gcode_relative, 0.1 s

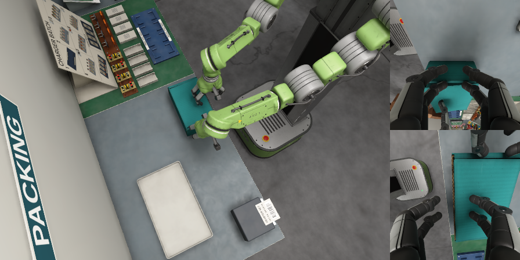R 515 -39 914, 6 -1 -100, 99 -12 6, 55, tips 18 -35 146, 18 36 146, -18 37 147, -18 -35 146. L 601 68 902, 0 -36 -93, 99 -12 4, 27, tips 18 22 146, 18 -22 146, -18 -23 147, -18 22 147. Base. Camera 804 392 1886, -17 -32 -93, -87 50 -2

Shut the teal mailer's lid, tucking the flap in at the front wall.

T1 G91 G1 X0.2 Y0.3 Z-0.1 A0.0 B0.0 C0.0 S56.4
